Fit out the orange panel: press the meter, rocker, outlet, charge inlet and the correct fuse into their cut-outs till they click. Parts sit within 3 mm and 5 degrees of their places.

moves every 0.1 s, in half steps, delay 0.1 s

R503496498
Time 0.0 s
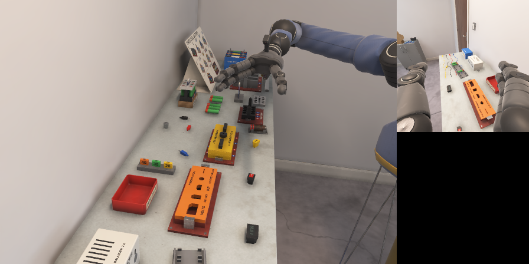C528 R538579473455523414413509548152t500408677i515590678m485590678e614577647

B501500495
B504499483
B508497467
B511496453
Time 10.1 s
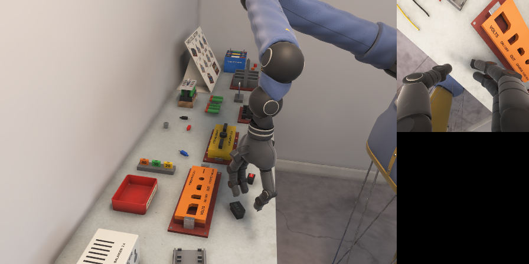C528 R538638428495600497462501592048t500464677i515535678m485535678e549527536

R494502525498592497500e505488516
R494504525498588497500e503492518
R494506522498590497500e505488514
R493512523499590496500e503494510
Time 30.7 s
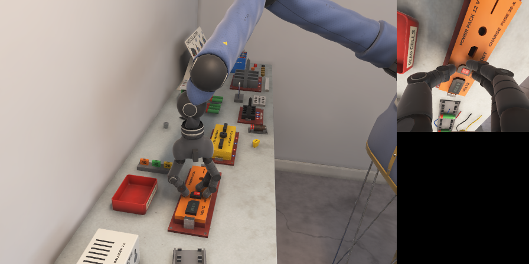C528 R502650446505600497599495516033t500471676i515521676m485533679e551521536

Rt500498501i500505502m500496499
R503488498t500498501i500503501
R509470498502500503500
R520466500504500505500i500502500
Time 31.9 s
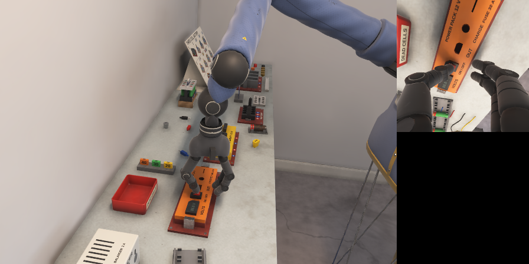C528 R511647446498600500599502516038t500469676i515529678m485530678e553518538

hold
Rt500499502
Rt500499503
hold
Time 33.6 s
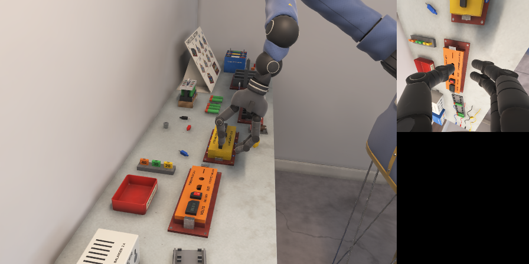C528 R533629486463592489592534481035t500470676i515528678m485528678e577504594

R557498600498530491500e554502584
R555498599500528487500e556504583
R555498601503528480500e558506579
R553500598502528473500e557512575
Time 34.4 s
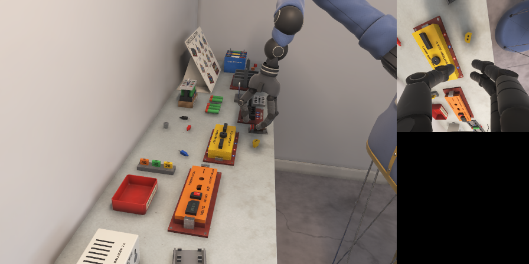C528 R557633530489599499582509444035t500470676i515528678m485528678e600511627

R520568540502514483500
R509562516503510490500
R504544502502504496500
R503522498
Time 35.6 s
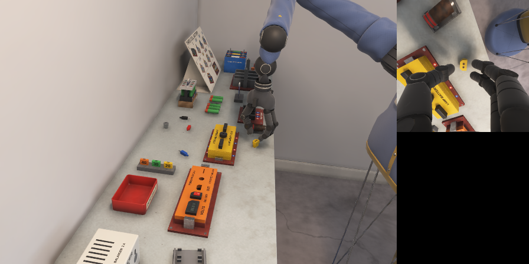C528 R562650538500600500577500436035t500470676i515528678m485528678e596520630

R501538494e486522501
R502524496e492518503
R502510499
hold
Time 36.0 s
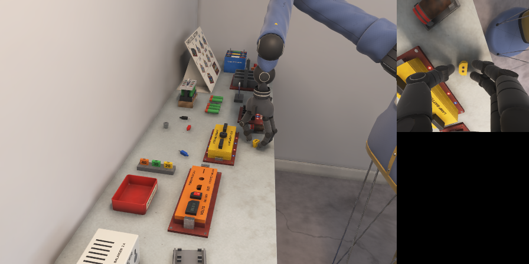C528 R561658537500600500577500436035t500470676i515528678m485528678e593524629

hold
hold
hold
Rt500504500i500495500m500495500
hold
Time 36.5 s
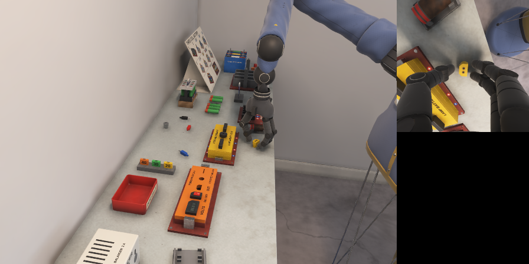C528 R561658538500600500577500436034t500471676i515528678m485527678e593524629

Rt500504500i500495500m500495500
Rt500504500i500495500m500495500
Rt500504500i500495500m500495500
Rt500504500i500495500m500495500
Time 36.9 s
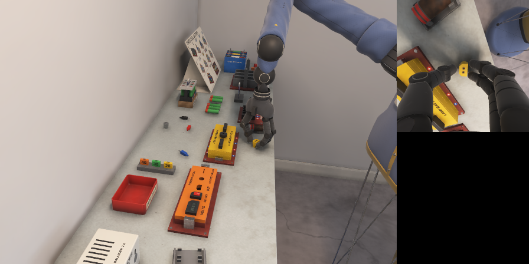C528 R561658538500600500577500436022t500477676i515521678m485521678e593524629

Rt500504500i500495500m500495500
Rt500504500i500495500m500495500
Rt500499500i500499500m500498500
Rt500508497i500494498m500494498
Rt500517493i500488495m500488495
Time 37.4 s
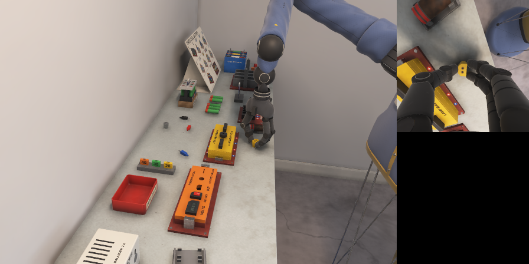C528 R561658538500600500577500436017t500478677i515518678m485517679e593524629

Rt500524489i500482492m500482492
R503484498
R503460498t500522490i500482492m500482492
R498430494500498503500e529462505
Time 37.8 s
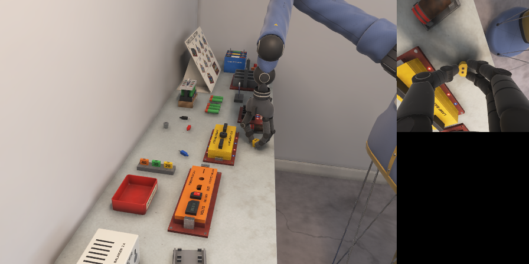C528 R562657538500600500577500436013t500481675i515517678m485516678e593524629

R493402485500496507500e534444499
R482398463501492514500e522442486
R464414437500488523500e499448466
R448438416500486530500e477458450
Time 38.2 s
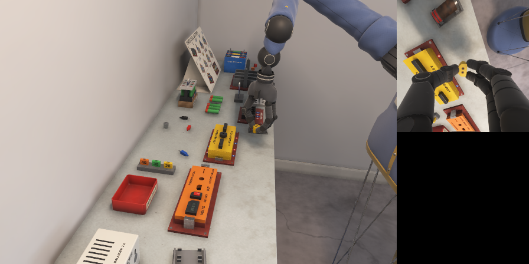C528 R558636532491600500580507440013t500481676i515517678m485516678e598509625

R440462405498484534500e462474444
R437480397494482532500e453488438
R434492397495482526500e443498435
R434498397496482518500e441508432
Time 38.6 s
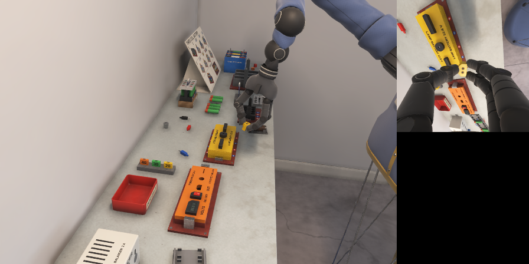C528 R546629514472596497583523449013t500481676i515517678m485516678e590504613

R433500395497480512500e442514431
R429500391499480506500e441514427
R430498392500480497500e444514420
R430500395505482486500e444514410
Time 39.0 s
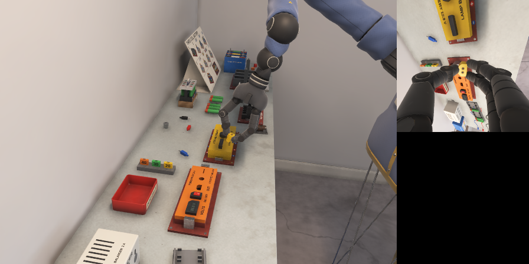C528 R528629489465593491588529462013t500481675i515517678m485516678e574505590

R427504395508482474500e439516388
R431514399510484464500e437522372
R435524406512486463500
R446536420511488469500e441556374
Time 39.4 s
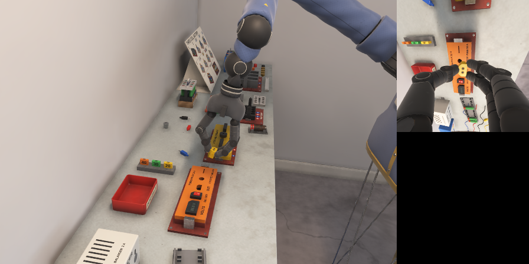C528 R513631467488599495596510475013t500481675i515517678m485516678e561508562

R463552442507492480500
R480560467504494489500
R494546489
R502526499
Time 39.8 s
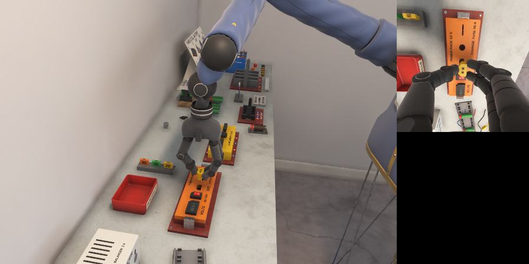C528 R506643456504600500598496482013t500481675i515517678m485516678e553519547

R503508500
R502502499500500500500
hold
R500498497
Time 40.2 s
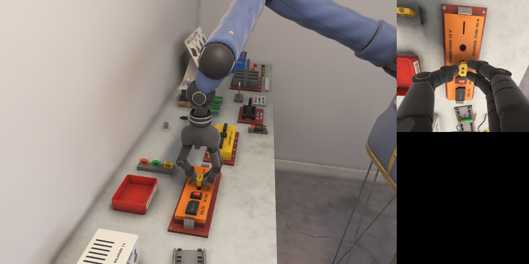C528 R506645457503600499598497482013t500481675i515517678m485516678e553520547

hold
hold
hold
R503500498
R503504498
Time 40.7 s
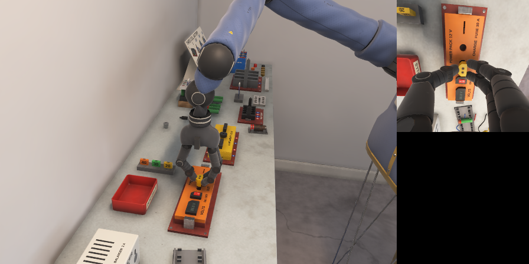C528 R506645457503600499598497482013t500481675i515517678m485516678e553520547

R500506497
R500508497
R502508499
R502508499
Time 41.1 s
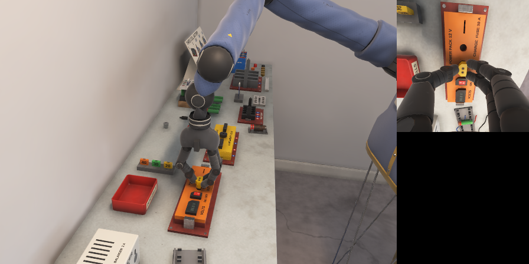C528 R506648457503600499598497482013t500481675i515517678m485516678e552522547

R502508499
R503508498500498500500
R503506498
R502506499
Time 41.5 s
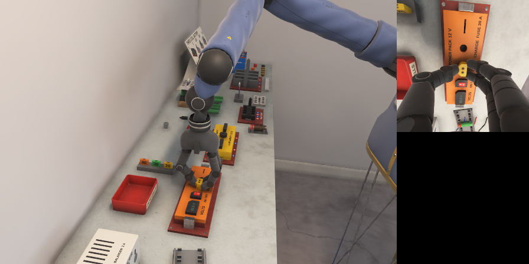C528 R506650456503600499598497482013t500481676i515516677m485516678e552523547

hold
hold
Rt500519492i500484494m500483493
Rt500509497i500493498m500492498
Rt500499500i500501500m500501500
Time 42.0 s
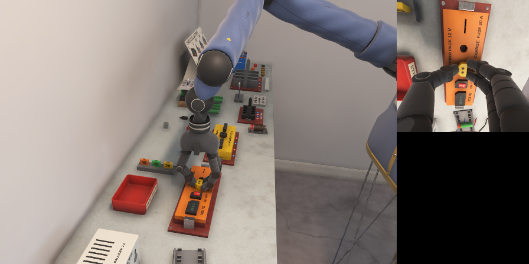C528 R506650457503600499598497482013t500481676i515517678m485516678e552523547

Rt500498500i500501500m500502500
Rt500497500i500502500m500503500
Rt500496500i500503500m500503500
Rt500494500i500506499m500506499
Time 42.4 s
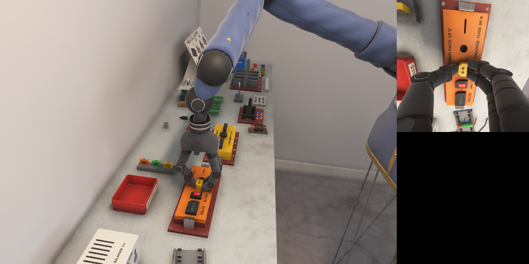C528 R506650457503600499598497482019t500478676i515520678m485520678e552523547

Rt500493501i500505500m500505500
Rt500493501
Rt500494501
Rt500495501i500501500
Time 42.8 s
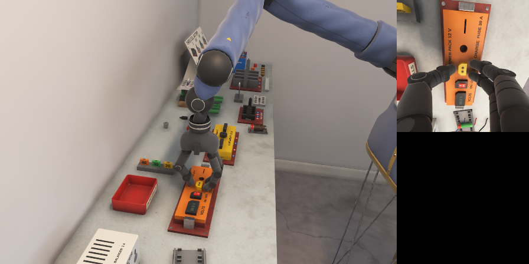C528 R506650457503600499598497482030t500472676i515524678m485524678e552523547

R508488497501500502500
R516472495501500504500t500497501
R528476494501500504500t500502500
R538494494501500504500t500504500
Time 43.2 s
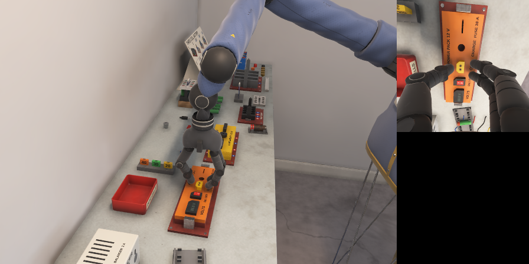C528 R509646456501600500598499483033t500469677i515525678m485524678e553520548

R529512495t500504500e498504501
R512520496
R505524496t500502500
R505530496t500502500
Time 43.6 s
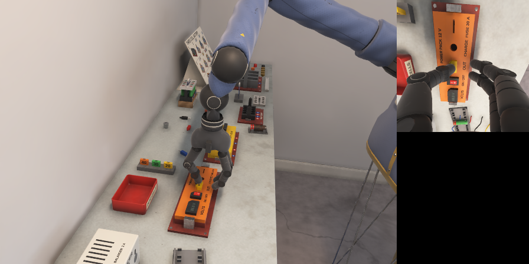C528 R512647456498600500598502482030t500472676i515525678m485524678e553520548

R506532498t500503501
hold
hold
R506504498t500500502i500502500m500503500
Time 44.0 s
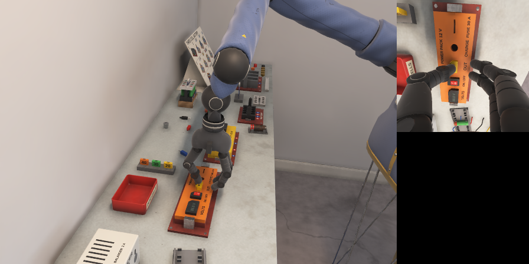C528 R512648456496600501598504482029t500473675i515525678m485524678e553520548

R506476501498500491500t500499502
R498440517498504497500
R489410539496508505500t500499500e530452555
R482418569492512516500t500499499e536458590
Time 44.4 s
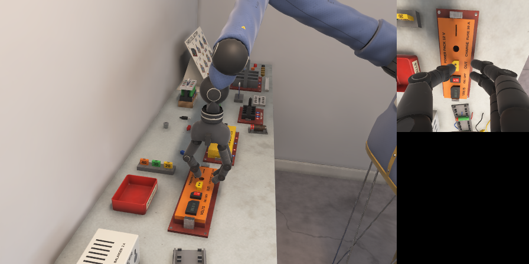C528 R510637460496600499598504479032t500472677i515527678m485527678e557514555

R472446595489516526500e540478621
R465472610487520533500e543494636
R463488609487522535500e545508632
R466496607488522534500e544518620
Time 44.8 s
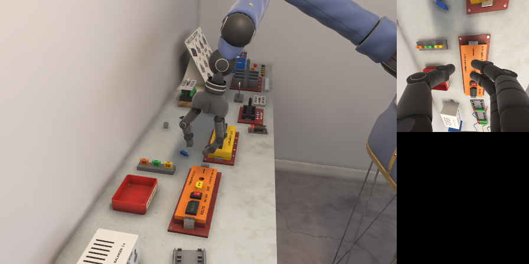C528 R503629482472596492591523464033t500471676i515527678m485527678e567510582

R464498608492524532500e544522610
R463498609494526522500e541522592
R462498612495526514500e538526582
R459498612495526506500e535524572
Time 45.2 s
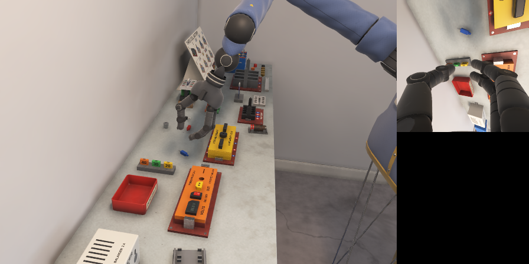C528 R495629504456590493579535449033t500471676i515527678m485527678e574513599

R458498613495528504500e533522563
R458496613497528500500e530522553
R459496612498526494500e526520543
R458496610497526482500e513516527
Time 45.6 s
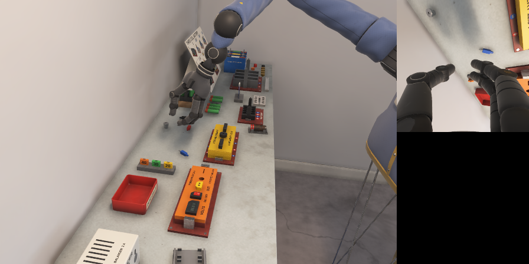C528 R486629530455589499566533433033t500471676i515527678m485527678e582517613

R455498610497524472500e498512507
R454504608496524462500
R455514605497522460500
R457536598495520461500
